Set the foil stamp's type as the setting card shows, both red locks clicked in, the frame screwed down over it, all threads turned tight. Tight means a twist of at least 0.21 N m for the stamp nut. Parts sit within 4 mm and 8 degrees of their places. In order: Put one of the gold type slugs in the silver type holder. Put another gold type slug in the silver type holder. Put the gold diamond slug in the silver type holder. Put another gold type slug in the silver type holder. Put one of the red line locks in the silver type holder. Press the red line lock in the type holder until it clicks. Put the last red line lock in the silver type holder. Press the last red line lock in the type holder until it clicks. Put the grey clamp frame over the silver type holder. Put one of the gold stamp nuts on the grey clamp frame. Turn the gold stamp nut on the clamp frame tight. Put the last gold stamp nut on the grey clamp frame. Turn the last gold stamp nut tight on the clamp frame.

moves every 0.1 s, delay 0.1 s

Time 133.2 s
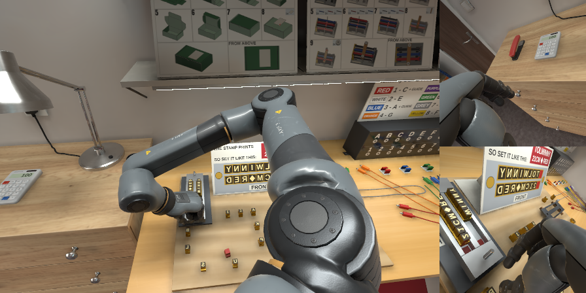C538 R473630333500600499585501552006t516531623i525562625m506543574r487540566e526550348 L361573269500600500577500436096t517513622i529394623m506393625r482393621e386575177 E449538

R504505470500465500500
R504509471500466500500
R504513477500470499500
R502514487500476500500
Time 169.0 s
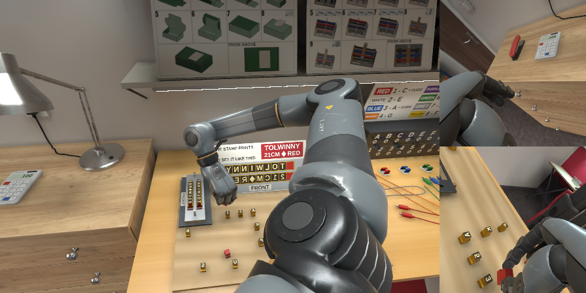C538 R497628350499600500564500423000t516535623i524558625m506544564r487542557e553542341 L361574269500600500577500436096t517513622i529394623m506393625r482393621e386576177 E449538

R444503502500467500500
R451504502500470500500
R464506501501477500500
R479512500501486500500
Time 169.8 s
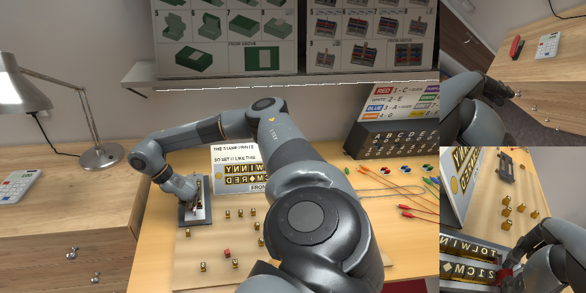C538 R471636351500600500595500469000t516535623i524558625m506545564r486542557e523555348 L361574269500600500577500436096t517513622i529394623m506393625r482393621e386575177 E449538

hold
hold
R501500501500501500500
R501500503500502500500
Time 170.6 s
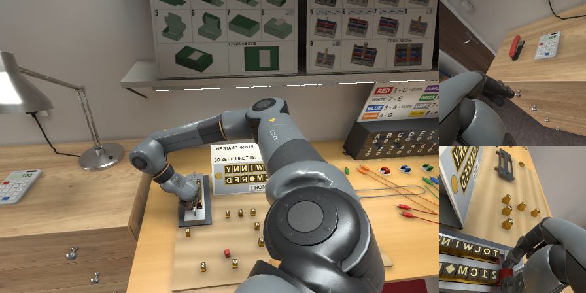C538 R471637352499600500594501466000t516535623i524558625m506545564r486542557e524556348 L361574269500600500577500436096t517513622i529394623m506393625r482393621e386575177 E449538

R500506500
R500504500
R500502500
hold
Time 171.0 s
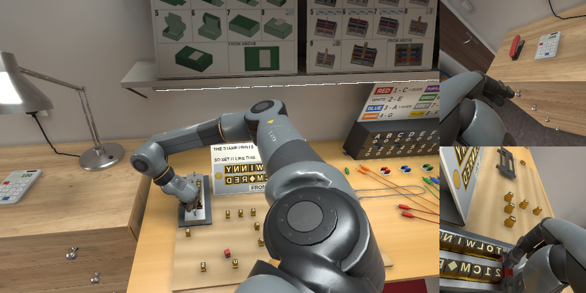C538 R471639352499600499594501466000t516535623i524558625m506545564r486542557e523557348 L361574269500600500577500436096t517513622i529394623m506393625r482393621e386575177 E449538

hold
Rt503508497i499491496
Rt501503499i500497499
R500500500t500499500i500501500
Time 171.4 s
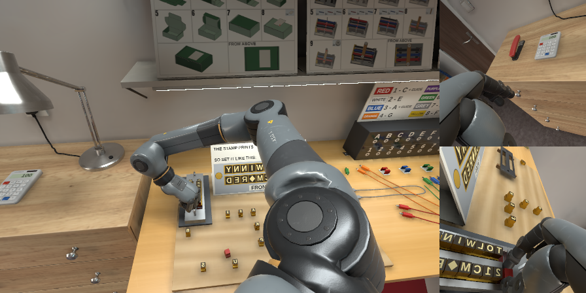C538 R471639352499600500594501466000t516534623i524558625m506545564r486542557e523557348 L361574269500600500577500436096t517513622i529394623m506393625r482393621e386575177 E449538

Rt500499500i500501500
Rt500498500i500502500
Rt500498500i500502500
Rt500498500i500502500
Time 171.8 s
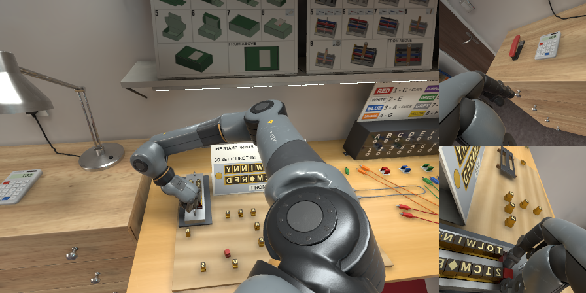C538 R471639352499600500594501466004t516532623i525560625m506545564r486542557e523557348 L361574269500600500577500436096t517513622i529394623m506393625r482393621e386575177 E449538

Ri500502500m500499502r500499502
R500499500m500500506r500499505
R500493500t501499500m500500506r500499505
R500487500m500500506r500499506
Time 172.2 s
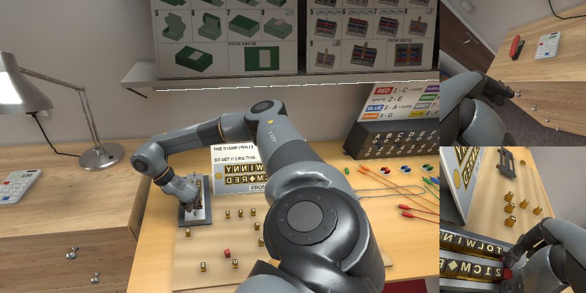C538 R471639352499600499594501467006t516531623i525562625m506544567r487541560e523557348 L361574269500600500577500436096t517513622i529394623m506393625r482393621e386575177 E449538

R496489500m500500505r500499505
R492494500m500499505
R490499500r500500502
R490502501r500500501
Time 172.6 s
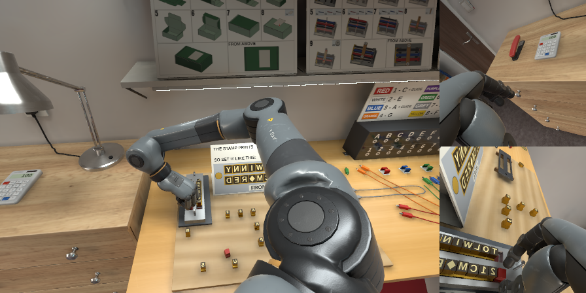C538 R468635352499600500594501466006t517530623i525562625m506544574r487540566e522555348 L361574269500600500577500436096t517513622i529394623m506393625r482393621e386575177 E449538

R494505500r500500501
R499506500
R500507500
R500507500
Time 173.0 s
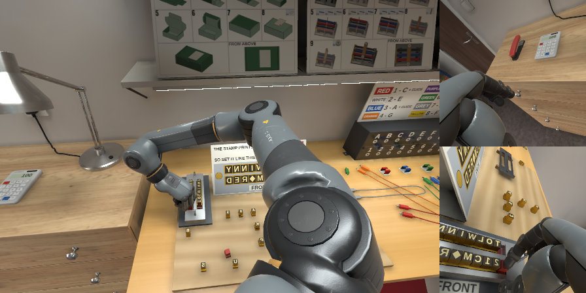C538 R466637352499600499594500466006t517530623i525562625m506543575r487540567e520557348 L361574269500600500577500436096t517513622i529394623m506393625r482393621e386575177 E449538

hold
hold
R499499501i500502501
R500493501
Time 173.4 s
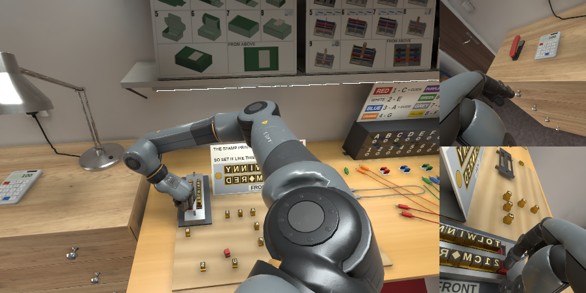C538 R466637353500600500594500466006t517530623i525562624m506543575r487540567e519557348 L361574269500600500577500436096t517513622i529394623m506393625r482393621e386576177 E449538

R500493500
hold
hold
R500499500i500499500
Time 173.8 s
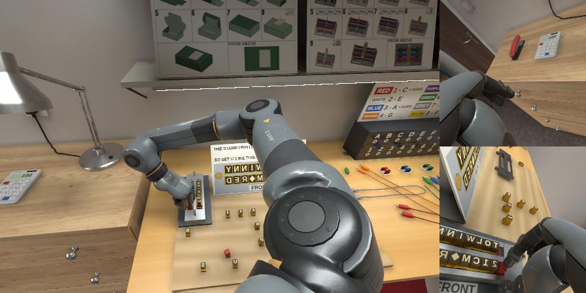C538 R466635352499600500594501466007t517530623i525563625m506543575r487540567e520556348 L361574269500600500577500436096t517513622i529394623m506393625r482393621e386575177 E449538

Rt500498501i500501500
R500496501
R502492498500502500500t500498500
R509490490500511500500
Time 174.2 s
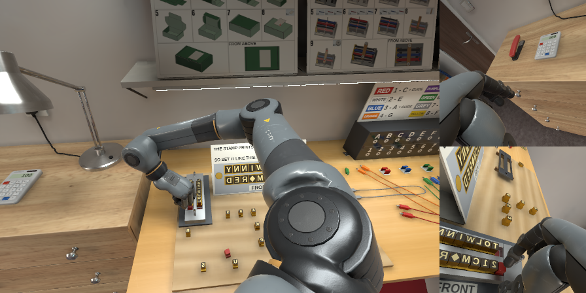C538 R466634352499600499594501466009t517528624i525564625m506543575r487540567e520556348 L361574269500600500577500436096t517513622i529394623m506393625r482393621e386575177 E449538

R518490481500521500500
R528493470500531500500
R536497463499538500500
R539499459499542500500
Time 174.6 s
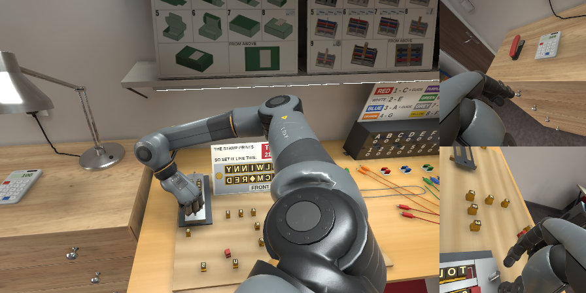C538 R475630342499600500576501435009t517528623i525564625m506543575r487540567e531554348 L361574269500600500577500436096t517513622i529394623m506393625r482393621e386575177 E449538

R539501458499543501500
R538506459499542501500
R535512461499541500500
R525517472498534500500
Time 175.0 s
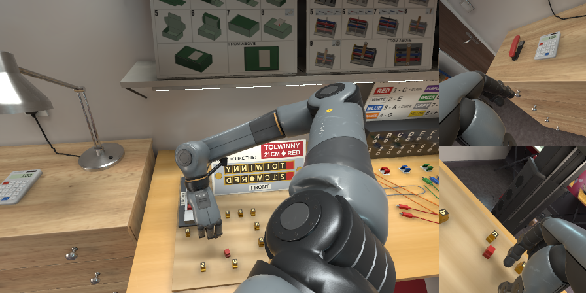C538 R491632325499600502523502403009t517528623i525564625m506543575r487540567e554544341 L361574269500600500577500436096t517513622i529394623m506393625r482393621e386575177 E449538

R514519485499524501500
R506513494499513500500
R501505498
R500501500
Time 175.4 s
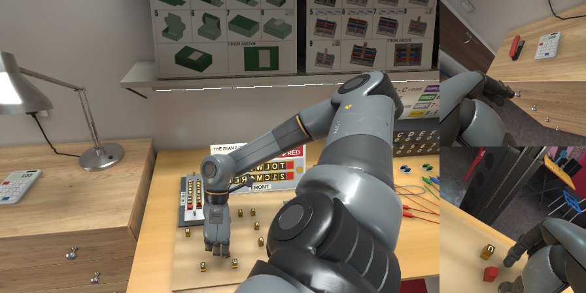C538 R497638319500600501492501400009t517528623i525564625m506543575r487540567e563538335 L361574269500600500577500436096t517513622i529394623m506393625r482393621e386575177 E449538

hold
hold
hold
R505504498
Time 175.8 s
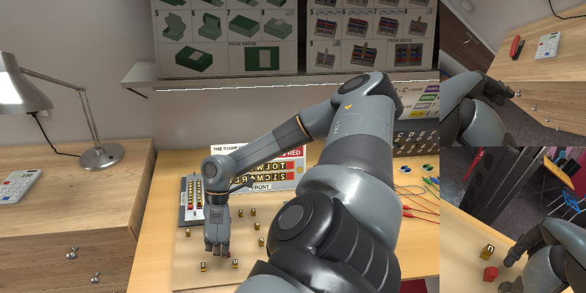C538 R497638319500600501493501400009t517528623i525564625m506543575r487540567e563538335 L361574269500600500577500436096t517513622i529394623m506393625r482393621e386575177 E449538

R509508497
R508510497500499501500
R505511498
R502509500
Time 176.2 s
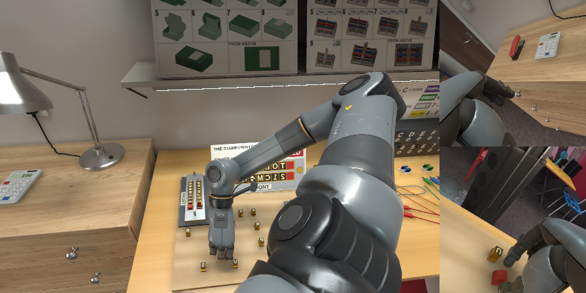C538 R500641318499600501493501400009t517528623i525564625m506543575r487540567e564538334 L361574269500600500577500436096t517513622i529394623m506393625r482393621e386575177 E449538

R500506500
R499503500
hold
R500500500
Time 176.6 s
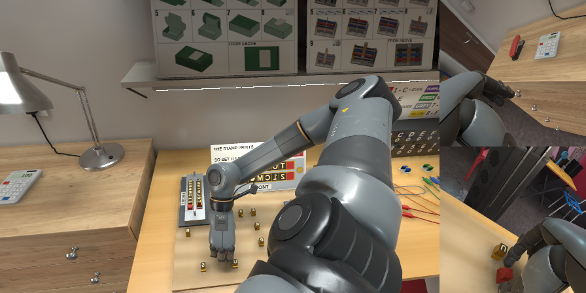C538 R500644318499600501493501400009t517528623i525564625m506543575r487540567e563540335 L361574269500600500577500436096t517513622i529394623m506393625r482393621e386575177 E449538

hold
Rt500503500i500496499
Rt500505500i499494499
hold
Rt500504500i500496500
Rt500504500i500496500
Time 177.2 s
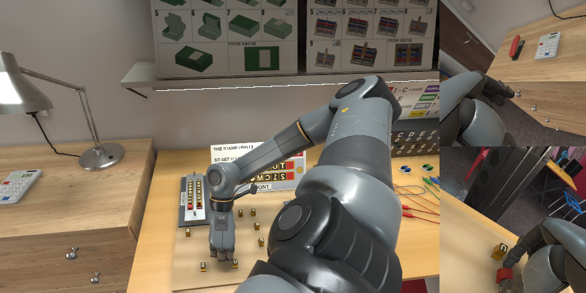C538 R500644318499600501493501400003t517532623i525559625m506543575r487540567e563540335 L361574269500600500577500436096t517513622i529394623m506393625r482393621e386575177 E449538

Rt500501500i500499500
Rt501505498i500496498m500500499r500500499
Rt501509497i499491496m500500497r500500497
R500498500t501512496i499488495
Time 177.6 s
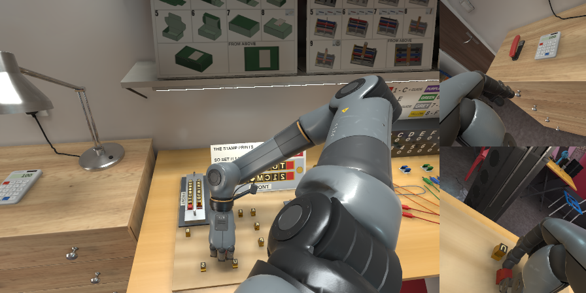C538 R500644318499600501493501400002t517533624i525559625m506543575r487540567e563540335 L361574269500600500577500436096t517513622i529394623m506393625r482393621e386575177 E449538

R500485500i499489496m500500497r500500497
R500473500500499500500t502511497i499489496m500500497r500500497
R498471502500492500500t503511497m500500497r500500497
R494476507500483500500m500500497r500500497
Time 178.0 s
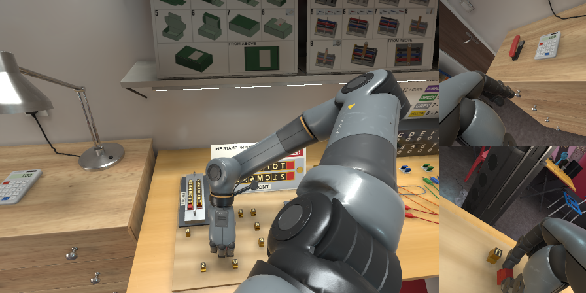C538 R500638318499600501494501400000t515534623i524557624m506543571r487540563e565536333 L361574269500600500577500436096t517513622i529394623m506393625r482393621e386575177 E449538

R488482519500474499500
R482486529500468499500m500500497r500501497e476520520
R478490533500466499500
R477494534500466499500
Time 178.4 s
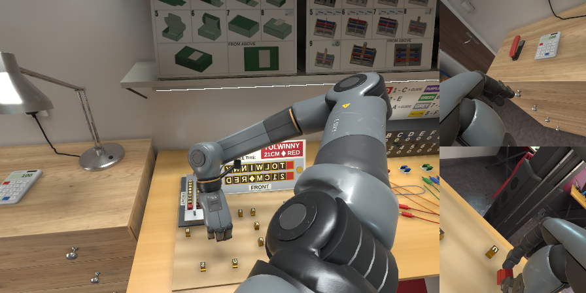C538 R495629325498600500529501404000t516535623i524557624m506543568r487541559e559540338 L361574269500600500577500436096t517513622i529394623m506393625r482393621e386575177 E449538

R478498534500466500500m500501498r500501498
R478500534501465500500
R478502534501465500500
R478504533501467499500
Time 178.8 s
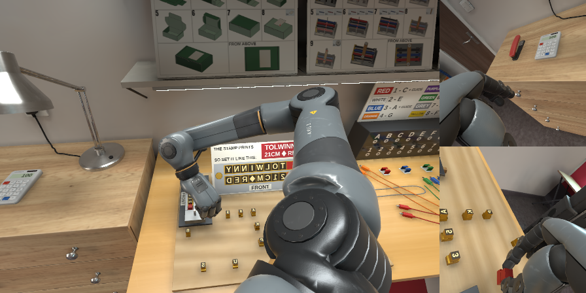C538 R486627340498600499573500432000t516535623i524557624m506544565r487542557e544549345 L361574269500600500577500436096t517513622i529394623m506393625r482393621e386575177 E449538

R482507526501473499500
R488510517501480500500
R495516509501489500500
R499520502501496500500
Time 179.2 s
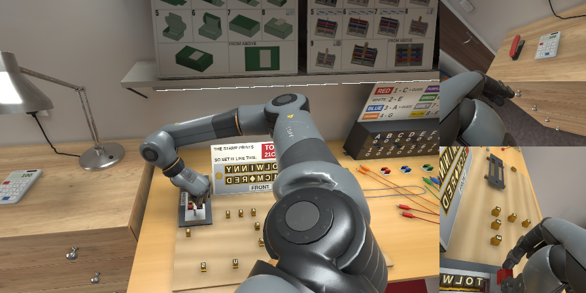C538 R479630351499600498594500466000t516535623i524557624m506545565r487542556e533553347 L361574269500600500577500436096t517513622i529394623m506393625r482393621e386575177 E449538

R501515500
hold
Rt504511497m500501499r500501500
hold
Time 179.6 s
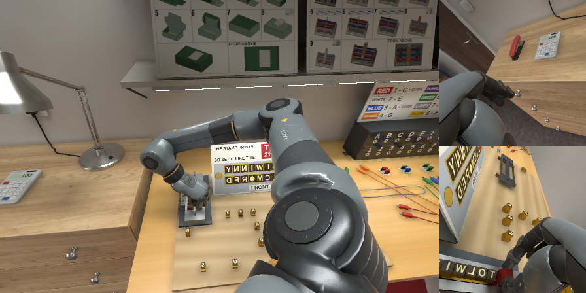C538 R479636352500600499595500469000t516535623i524557624m506545565r487542556e531555347 L361574269500600500577500436096t517513622i529394623m506393625r482393621e386575177 E449538

hold
R500500501500502501500
R501501502500504500500
R501501502500503500500
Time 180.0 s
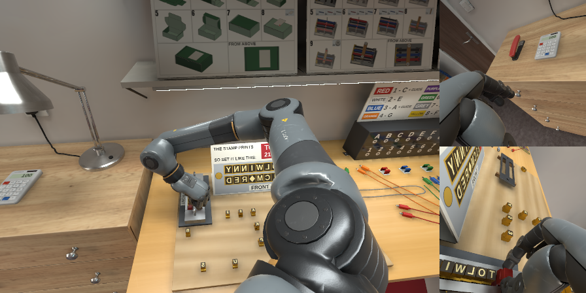C538 R479636352499600499595501468001t516534623i524558624m506545564r486543556e532555347 L361574269500600500577500436096t517513622i529394623m506393625r482393621e386575177 E449538

R500502501
R500504500500501500500
R500506499
R500506500
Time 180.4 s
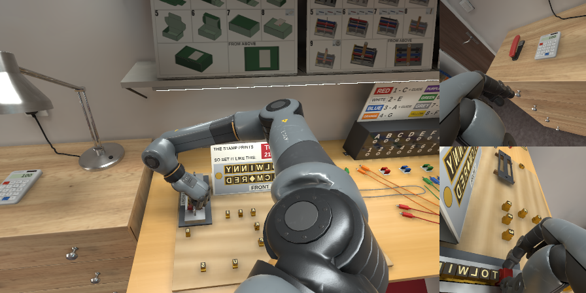C538 R479637353499600499594500465001t516534623i524558624m506545564r486543556e531556347 L361574269500600500577500436096t517513622i529394623m506393625r482393621e386575177 E449538

R500504500
R500502500
hold
hold
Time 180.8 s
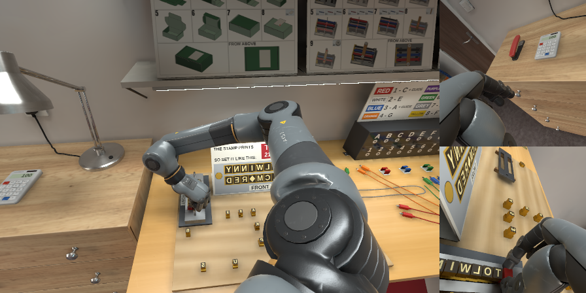C538 R479639353499600499594500465001t516534623i524558624m506545564r486543556e531557347 L361574269500600500577500436096t517513622i529394623m506393625r482393621e386575177 E449538

Rt502508498i499491497
R500500500t501503499i500497499
Rt500499500i500501500
Rt500499500i500501500
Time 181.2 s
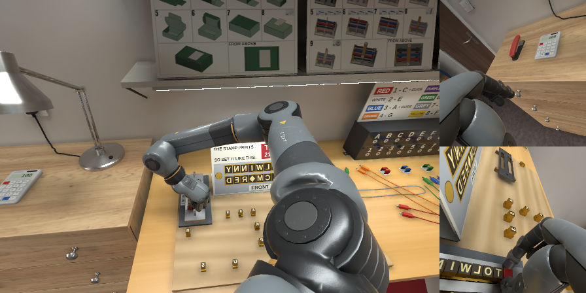C538 R479639353499600499594500465002t516534623i524558624m506545564r486543556e531557347 L361574269500600500577500436096t517513622i529394623m506393625r482393621e386575177 E449538

Rt500498500i500502500
hold
hold
hold
R500499500
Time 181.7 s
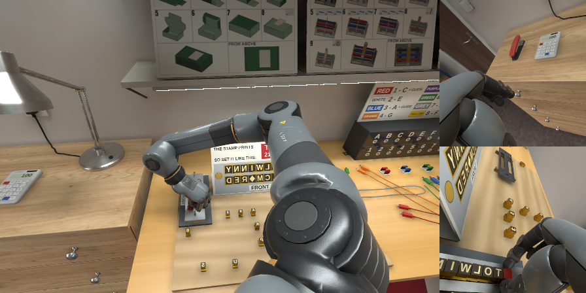C538 R479639353499600499594500465005t516532623i525560625m506545564r486543556e531557347 L361574269500600500577500436096t517513622i529394623m506393625r482393621e386575177 E449538

R500493500
R501488499i500501500m500499502r500499502
R504490499t500499500m500499506r500499505
R508494499i500502500m500498507r500499505
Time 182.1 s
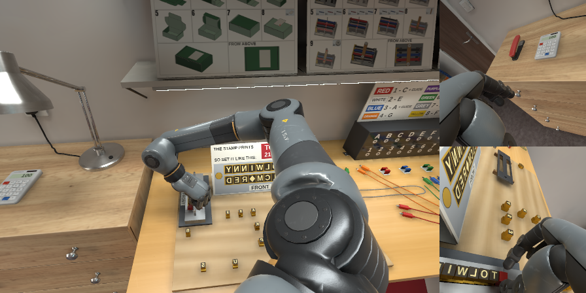C538 R479636352499600499594501465005t516531623i525561625m506545565r487542557e532556347 L361574269500600500577500436096t517513622i529394623m506393625r482393621e386575177 E449538

R509499499t501499500m500499507r500499505
R509502499m500500505r500499505
R506505500m500500504r500499504e501497500
R502507500r500499503
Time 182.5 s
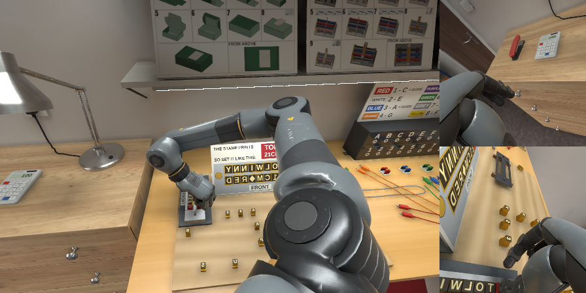C538 R483636352499600499594500465006t517530623i525562625m506544573r487541564e535554347 L361574269500600500577500436096t517513622i529394623m506393625r482393621e386576177 E449538

R499507499
R500508499
Rt499498501
R501506500t499497501
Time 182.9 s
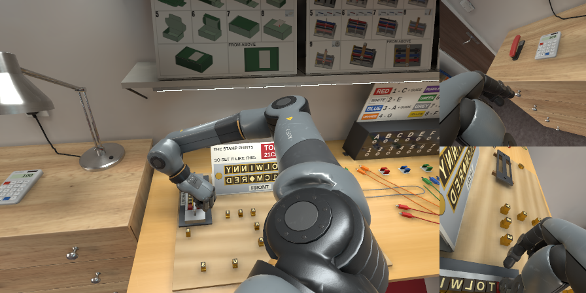C538 R482637353498600500594501465004t518532622i525562625m506543575r487540566e534554348 L361574269500600500577500436096t517513622i529394623m506393625r482393621e386576178 E449538

R501501501t498496502
R501495500
R500494500t498496501
Rt500499500
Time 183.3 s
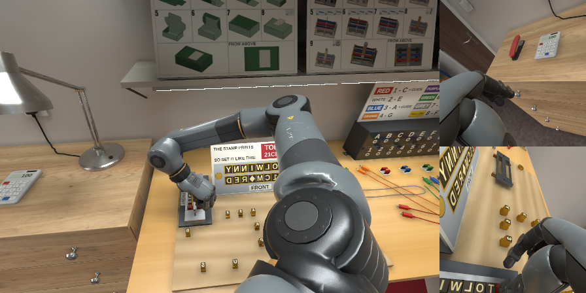C538 R483636352499600499594501465008t516529624i525562625m506543575r487540566e535553347 L361574269500600500577500436096t517513622i529394623m506393625r482393621e386576177 E449538

Rt501501499
hold
R501499500t500498500i500503501
R500496500t500492500i501509500
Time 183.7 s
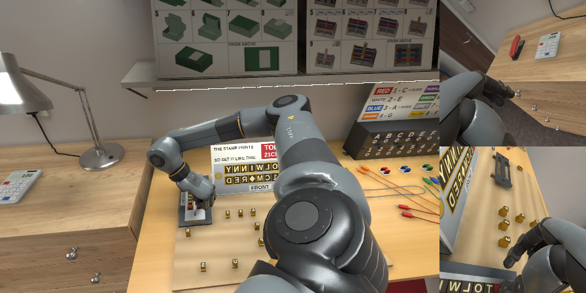C538 R483635352499600499594500465007t517529623i525562625m506543575r487540566e535553347 L361574269500600500577500436096t517513622i529394623m506393625r482393621e386576177 E449538

R502493500t500487500i501514500
R513491500500505500500t500483500i501517500
R527491501500511500500t500482500i502517500
R542494502500516500500i501512500
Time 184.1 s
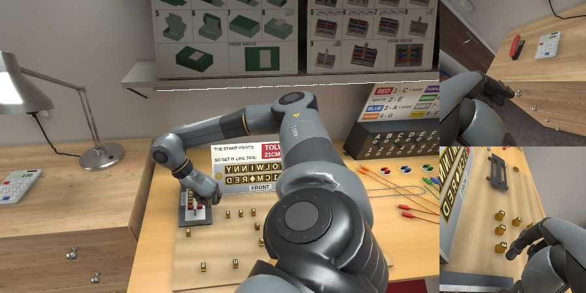C538 R487632352499600499592500460030t517515624i526579625m506543575r487540566e538551347 L361574269500600500577500436096t517513622i529394623m506393625r482393621e386576177 E449538

R551496503500519500500
R555498503500521500500
R555498503500521500500
R555499502499521500500
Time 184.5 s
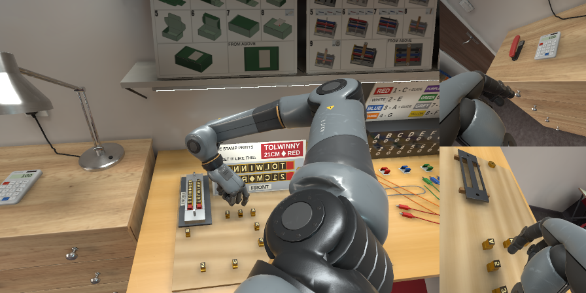C538 R508631353499600500576501435044t517505624i527588625m506543575r487540566e554542340 L361574269500600500577500436096t517513622i529394623m506393625r482393621e386576177 E449538

R554499502499521500500
R554500503500520500500
R555500503500520500500
R555500503500521500500
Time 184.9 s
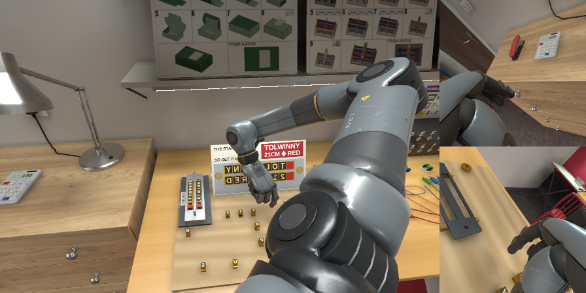C538 R533630355499600501553501415044t517504624i527588625m506543575r487540566e566531330 L361574269500600500577500436096t517513622i529394623m506393625r482393621e386576177 E449538

R555501503500521500500
R555503502500520500500
R555504502500520500500
R554507503500521500500
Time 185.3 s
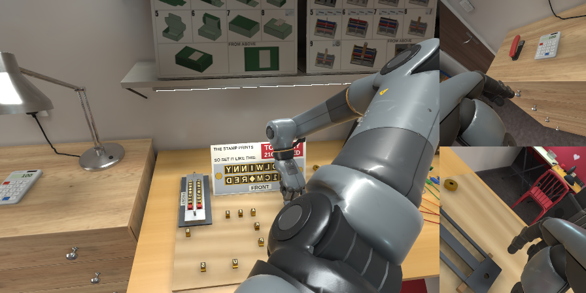C538 R557631356500600501524501403044t517505624i527588625m506543575r487540566e571523323 L361574269500600500577500436096t517513622i529394623m506393625r482393621e386576177 E449538

R552510503500520500500
R539513502500516500500
R525514501500511500500
R512509500501505499500
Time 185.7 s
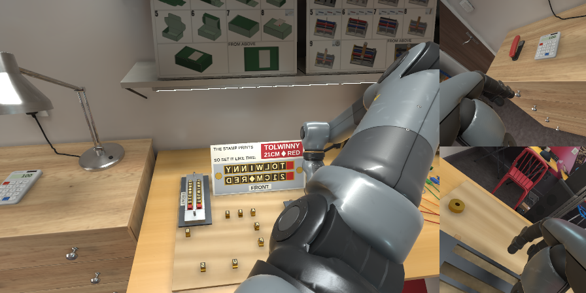C538 R577635357500600501497501400044t517505624i527588625m506543575r487540566e571524322 L361574269500600500577500436096t517513622i529394623m506393625r482393621e386576177 E449538

R503503500501502499500
hold
hold
hold
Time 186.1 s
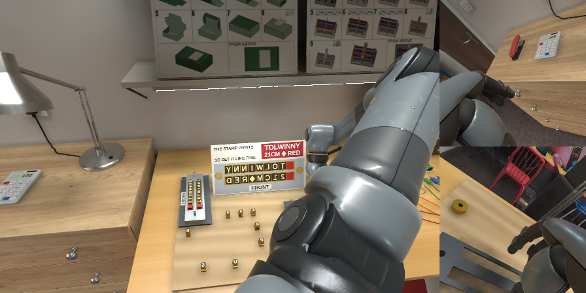C538 R579637357501600502494502400044t517505624i527588625m506543575r487540566e571525323 L361574269500600500577500436096t517513622i529394623m506393625r482393621e386576177 E449538

hold
R500502500
R500504500
R500507499
R499508500
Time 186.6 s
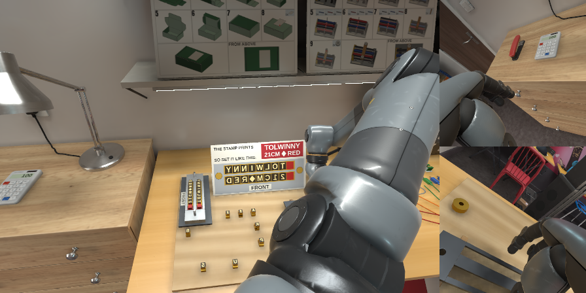C538 R579638357501600502494502400044t517505624i527588625m506543575r487540566e571526324 L361574269500600500577500436096t517513622i529394623m506393625r482393621e386576177 E449538

R500510500
R500512500500499500500
R500511500
R500507500
